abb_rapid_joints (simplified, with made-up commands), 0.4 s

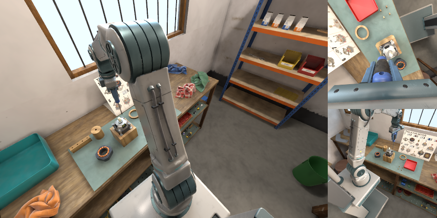R joints 10 18 7 98 -2 64 -77, 541 -37 328, 0 0 -100, -96 27 0, 31. Torso joints 589. Base. Camera -14 100 781, 53 -43 -73, -63 -77 0
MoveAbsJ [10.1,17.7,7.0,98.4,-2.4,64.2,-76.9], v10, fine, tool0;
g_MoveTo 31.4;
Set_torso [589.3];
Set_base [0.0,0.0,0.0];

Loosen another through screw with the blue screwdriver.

MoveAbsJ [4.1,15.1,-1.0,101.8,0.4,63.0,-28.1], v80, fine, tool0;
g_MoveTo 0.2;
Set_base [0.1,0.0,0.0];
